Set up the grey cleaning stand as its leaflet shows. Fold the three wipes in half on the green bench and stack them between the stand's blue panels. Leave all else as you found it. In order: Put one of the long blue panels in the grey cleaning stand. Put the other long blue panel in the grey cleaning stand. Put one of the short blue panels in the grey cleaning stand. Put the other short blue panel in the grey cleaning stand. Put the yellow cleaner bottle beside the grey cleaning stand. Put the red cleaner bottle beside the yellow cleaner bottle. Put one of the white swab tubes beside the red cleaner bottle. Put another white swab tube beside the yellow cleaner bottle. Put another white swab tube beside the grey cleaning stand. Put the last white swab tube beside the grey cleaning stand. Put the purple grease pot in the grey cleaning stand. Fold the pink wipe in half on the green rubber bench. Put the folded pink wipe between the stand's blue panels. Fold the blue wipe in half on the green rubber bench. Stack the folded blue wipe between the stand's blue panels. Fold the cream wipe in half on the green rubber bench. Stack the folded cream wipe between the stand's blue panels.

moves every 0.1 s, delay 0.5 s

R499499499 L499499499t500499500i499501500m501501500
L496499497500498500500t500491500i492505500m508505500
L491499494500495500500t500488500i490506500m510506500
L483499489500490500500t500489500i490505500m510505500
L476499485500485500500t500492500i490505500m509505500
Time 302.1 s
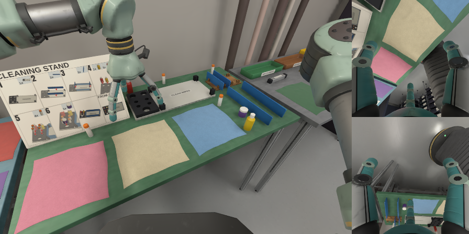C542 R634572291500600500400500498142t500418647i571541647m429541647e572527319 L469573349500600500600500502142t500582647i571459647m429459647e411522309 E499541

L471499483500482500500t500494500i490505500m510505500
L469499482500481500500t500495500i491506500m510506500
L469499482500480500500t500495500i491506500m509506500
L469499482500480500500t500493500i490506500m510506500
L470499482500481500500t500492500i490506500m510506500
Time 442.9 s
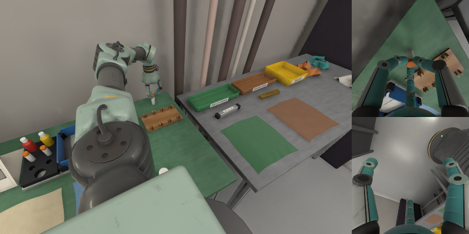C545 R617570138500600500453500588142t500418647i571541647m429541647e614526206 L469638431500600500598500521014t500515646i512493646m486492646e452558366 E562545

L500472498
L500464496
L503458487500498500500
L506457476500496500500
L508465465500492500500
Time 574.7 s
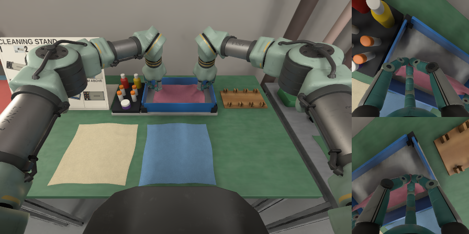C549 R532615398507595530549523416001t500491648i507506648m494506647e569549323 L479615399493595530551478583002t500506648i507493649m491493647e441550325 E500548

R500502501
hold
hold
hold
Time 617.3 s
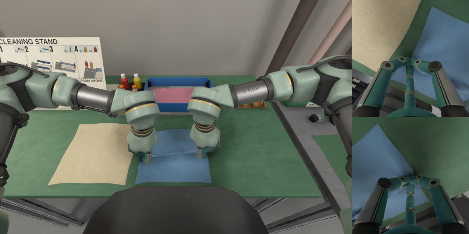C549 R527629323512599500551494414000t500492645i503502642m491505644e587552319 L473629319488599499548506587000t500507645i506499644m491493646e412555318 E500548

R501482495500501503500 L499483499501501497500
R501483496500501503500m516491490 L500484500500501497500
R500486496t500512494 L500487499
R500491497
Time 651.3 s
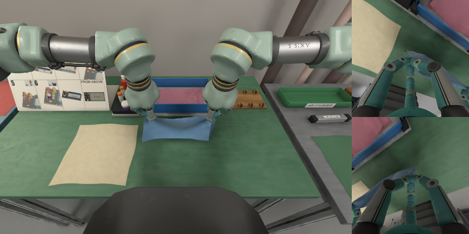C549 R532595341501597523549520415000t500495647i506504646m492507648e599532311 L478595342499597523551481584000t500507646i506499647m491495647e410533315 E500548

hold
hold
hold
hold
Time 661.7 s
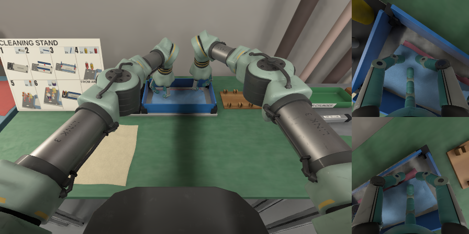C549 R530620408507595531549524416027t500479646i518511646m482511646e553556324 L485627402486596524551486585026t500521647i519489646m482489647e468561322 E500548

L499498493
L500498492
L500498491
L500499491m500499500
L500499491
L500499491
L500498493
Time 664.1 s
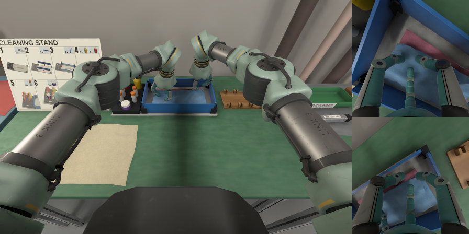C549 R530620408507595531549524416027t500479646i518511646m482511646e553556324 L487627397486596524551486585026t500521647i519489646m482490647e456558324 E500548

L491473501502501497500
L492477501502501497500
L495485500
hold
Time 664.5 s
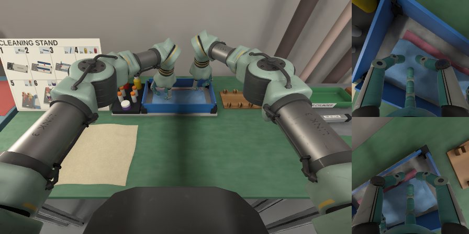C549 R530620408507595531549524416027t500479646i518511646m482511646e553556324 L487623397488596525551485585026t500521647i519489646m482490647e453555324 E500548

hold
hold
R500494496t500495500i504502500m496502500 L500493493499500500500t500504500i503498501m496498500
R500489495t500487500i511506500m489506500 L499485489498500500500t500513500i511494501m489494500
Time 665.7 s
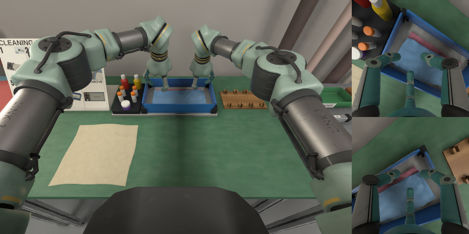C549 R530613406507595531549524416051t500466646i529517646m471516646e559550324 L484605391493597524551483584051t500534647i529483646m471484647e441543324 E500548

R503493441492501499500 L481508453494500502500
R506501441492501498500 L481509452494499501500
R510508441492501498500 L483509451494499501500
R512511441492500499500 L486509452494499501500
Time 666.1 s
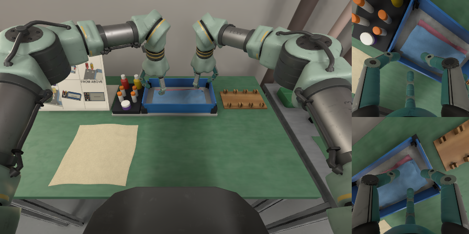C549 R530604392507597525549519415052t500466646i529517646m471517646e570541322 L481603378492598518551488585052t500534647i529483646m470483647e431540322 E500548

R512513441492500499500 L492508455494500502500
R510512442492500499500 L496507457495500502500
R506510445493500498500 L499505459496500501500
R502508448495500499500 L499505460497500500500
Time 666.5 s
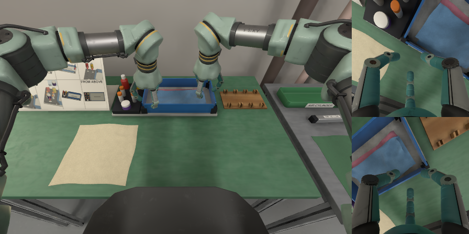C549 R532604369509598515549509413052t500466646i529517646m471517646e582537319 L474607360491599511551495586052t500534647i529483646m470483647e419540320 E500548

R499506450496500499500 L499504461497500500500
R499505452496500499500 L499504462497500501500
R499504454496500499500 L500503463497500501500
R500504456496500499500 L500502465497500501500
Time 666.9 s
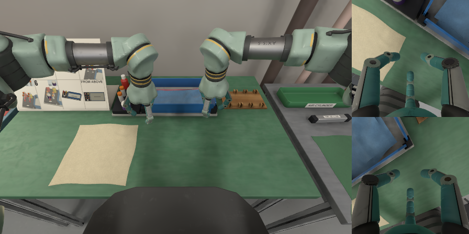C549 R535608351510599508549502413052t500466646i529517646m471517646e591538316 L472609346489599506551500586052t500534647i529483646m470483647e413541318 E500548

R500503464 L500502470
R500502473497500499500 L500501477498500501500
R500501485 L500500487
L500499494499500500500
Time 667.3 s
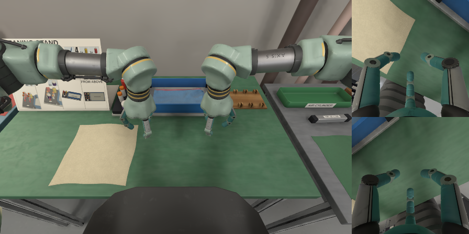C549 R535610334512599503549497413052t500466646i529517646m471517646e595539314 L472611333488599503551503586052t500534647i529483646m470483647e411543317 E500548

R499499498
hold
hold
hold
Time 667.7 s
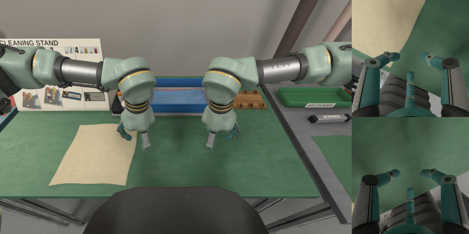C549 R535612324513599500549494413052t500466646i529517646m471517646e596540314 L472612324487599501551506586052t500534647i529483646m470483647e410544317 E500548

hold
R500499500 L500499500
R500499501 L501499501
hold
hold
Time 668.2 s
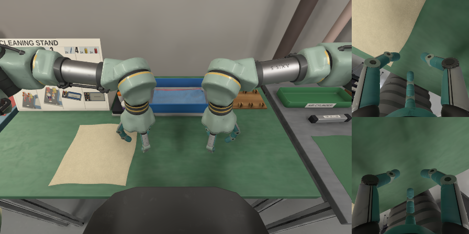C549 R535612323513599500549494413052t500466646i529517646m471517646e596540314 L472612324488599500551506586052t500534647i529483646m470483647e410544317 E500548

hold
R500499499 B500501500
B500507500
B500518500
B500530500
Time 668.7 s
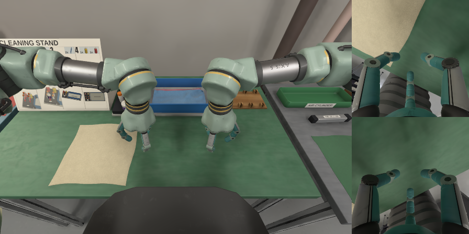C549 R535612324513599500549494413052t500466646i529517646m471517646e595540314 L472612324488599500551506586052t500534647i529483646m470483647e410544317 E500548

R494498499 B500542500
B500552500
B500559499
B500564499
B501567500
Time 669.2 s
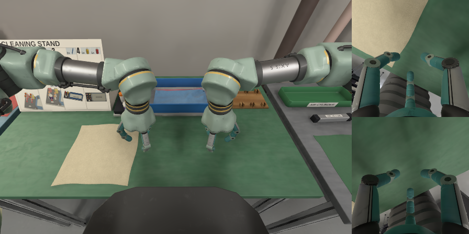C549 R534612324512599500549494413052t500466646i529517646m471517646e593540315 L471612324487599500551507586052t500534647i529483646m470483647e407544317 E500548

B501568500
B500565500
B500561500
B500554500
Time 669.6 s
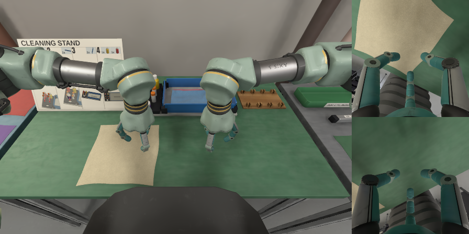C549 R534612324513599500549493413052t500466646i529517646m471517646e595540315 L472612324488599500551506586052t500534647i529483646m470483647e410544317 E500548

B500545500
L503499499 B500534500
B500523500
hold
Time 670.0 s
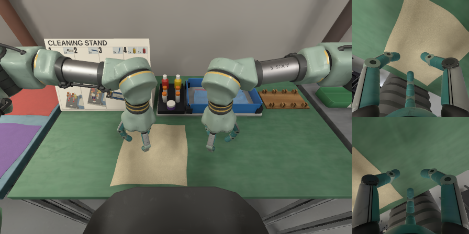C549 R535612324513599500549493413052t500466646i529517646m471517646e596540314 L472612324488599500551506586052t500534647i529483646m470483647e411544317 E500548

hold
hold
hold
hold
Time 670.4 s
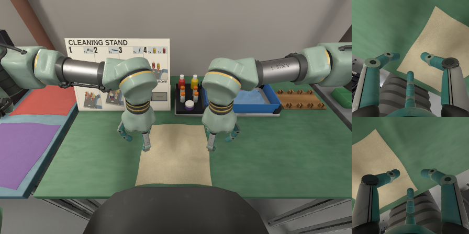C549 R536612324513599500549493413052t500466646i529517646m471517646e598540314 L473612324488599500551506586052t500534647i529483646m470483647e413544317 E500548

hold
hold
hold
hold
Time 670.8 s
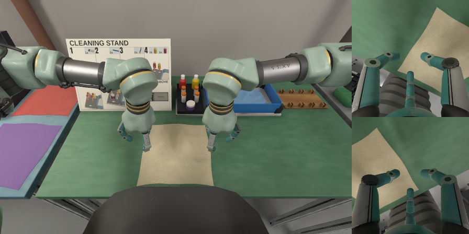C549 R535612324512599500549494413052t500466646i529517646m471517646e595540314 L472612324487599500551506586052t500534647i529483646m470483647e409544317 E500548

hold
R500506500 L500506500
R498514501 L499514500
R497524502 L497524501
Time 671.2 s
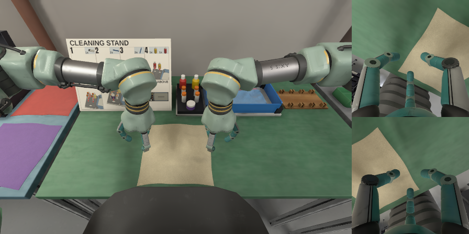C549 R535612324513599500549493413052t500466646i529517646m471517646e596540314 L472612324488599500551506586052t500534647i529483646m470483647e410544317 E500548

R497529502 L497529502
R498529502 L497529502
R499526501 L498526502
R499521500 L499521500
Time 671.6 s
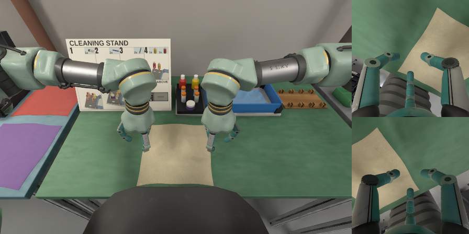C549 R534615324513599500549494413052t500466646i529517646m471517646e595542315 L472615325488599500551506586052t500534647i529483646m470483647e410545317 E500548

R499517499501500501500 L500517500
R499512499 L500512499
R500509499 L500509499
R500506499500500500500 L500506499
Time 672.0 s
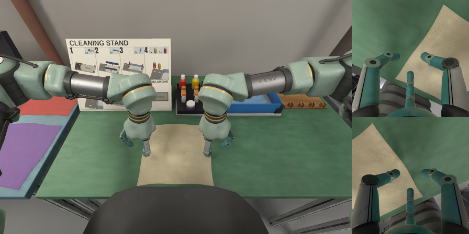C549 R534625325513599499549493413052t500466646i529517646m471517646e594549316 L471625326488599500551506586052t500534647i529483646m470483647e410552317 E500548

R500504499 L500504499
R500502499
hold
hold
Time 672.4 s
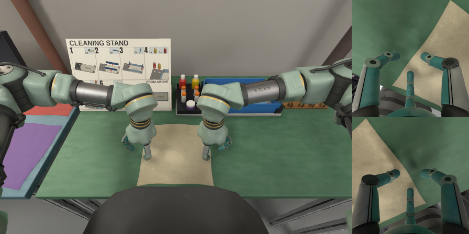C549 R533630325512599500549494413052t500466646i529517646m471517646e593553316 L471630326488599500551506586052t500534647i529483646m470483647e410556318 E500548

R500500499t500508500i493496500m507496500 L500501499t500492500i493504500m507505500
R499501499t500511500i490494500m510495500 L501501499t500488500i490506500m511506500
R498501500t500512500i490494500m510494500 L502502499t500488500i490506500m511507500
R498502501t500512500i490494500m499501500 Lt500488500i490506500m499500499
Rt500512500i490494500 L501503501t500489500i490506500
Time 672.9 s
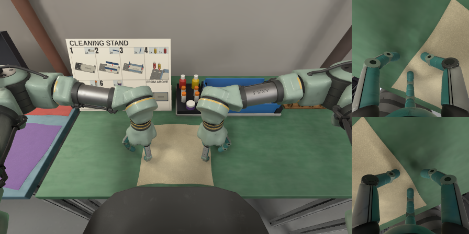C549 R533631325512599500549494413052t500466646i529517646m471517646e593553317 L471631326488599500551506586052t500534647i529483646m471483647e410557318 E500548

R499502502t500505498i493496497m510493497 Lt500494498i493505497m512508496
R499502500t500515491i480489487m527482488 L501502500t500484491i480512487m528518488
R498501499t500524484i471483475m539474476 L501501498t500476483i471517475m540525475
Rt500523485i473485477m533480475 Lt500477484i473515476m533519475
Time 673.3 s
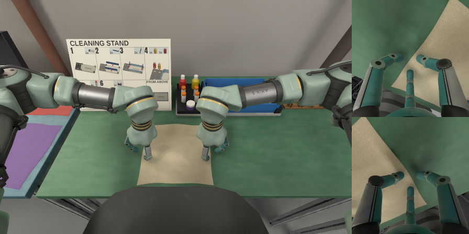C548 R533631326512599500549494413030t500481647i517510647m475516647e593554318 L472631326488599500551506586030t500519647i517490647m475484647e411557319 E500548

R498498498t500518489i478487482m522488483 L502498498t500481487i479512482m526515480
R498498499t500494505i507504507m493504507 L502498499
R498499499i506504507m494504507 L502499499
Rt500496504m496503506 Lt500480487
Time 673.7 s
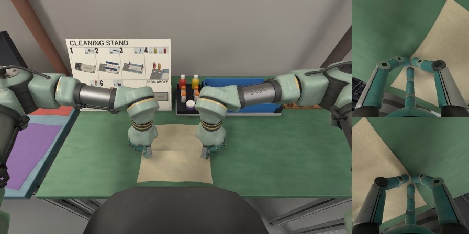C549 R532632325512599500549494413000t500493641i504503639m493504640e592554317 L472632326488599500551506586000t500508642i504498640m490494641e411557318 E500548

Rt500501500i498499499m503499499 Lm526514479
R500499499t500512494i483490489m515491490 L500499499i480512483
Rt500521487i472484478m526485479 Lt500479486
Rt500521487i474485478m525486479 Lm527515478
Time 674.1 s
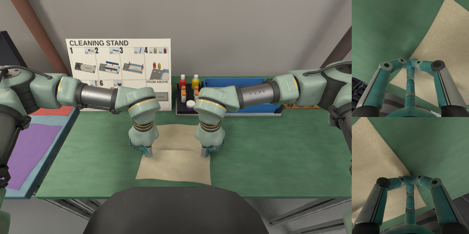C549 R532632325512599500549494413004t500490644i507504644m490505644e591554317 L473632326488599500551506586000t500508642i502499639m491495642e412557318 E500548

Rt500520487
hold
R500498499t500489503i510506504m491506504 L500498499m526515478
R500495499t500480503i518510504m483510504 L499496500t500489493i491506492m517509488
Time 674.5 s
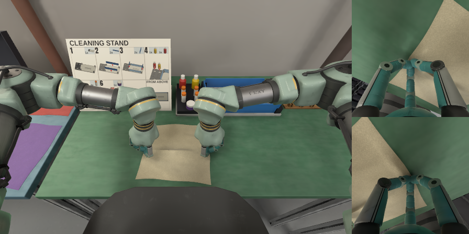C549 R532632325512599500549494413000t500494644i505503643m494503643e591554317 L473632326488599500551506586000t500508643i501498639m491495642e412557318 E500548

R501492499t500474502i524514503m477514503 L499493500t500508501i510495503m498498500
R501491499t500477501 L499492500t500520504i522488507m485491504
R501493498t500488500 L499493500t500521504i525486508m482489505
R501496498t500496500 L499495500i518490505m485492504
Rt500501500 Lt500505500i507496501m494496501
R501498499t500501500 L499498500m499499500
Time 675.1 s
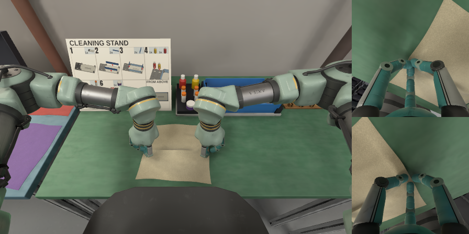C549 R532631325512599500549494413029t500477646i519511647m481511646e591553317 L473631326488599500551506586000t500510643i503498639m491495642e412556318 E500548

L499499500t500499500
R501499498 L499499501
R501499498
L499499500
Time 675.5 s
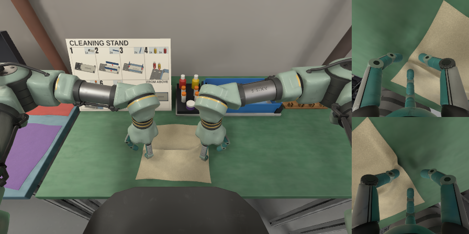C549 R532629325512599500549494413052t500465646i529517647m471517646e592552317 L472629326488599500551506586043t500530647i526485647m475486647e412555318 E500548

R501499498 L499499500
R501499498
L499499500
R501499498 L499499500
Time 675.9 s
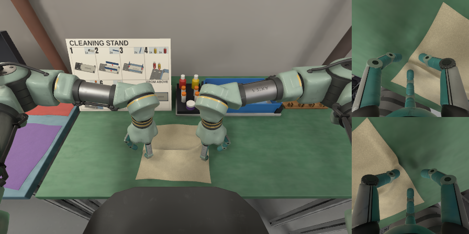C549 R532629325512599500549494413052t500466646i529517647m471517646e592552317 L472629327488599500551506586042t500529647i525486646m475485647e411555318 E500548

L499499500
R501501499 L499501500
R501503499 L500503499
R500504499 L500504499
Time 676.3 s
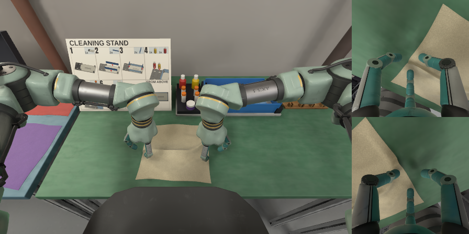C549 R533629325512599500549494413052t500466646i529517647m471517646e593552317 L472629327488599500551506586042t500529647i525486646m475485647e411555318 E500548

R500503499 L500503499
R500502499 L500502499
R500501499 L500501499
hold
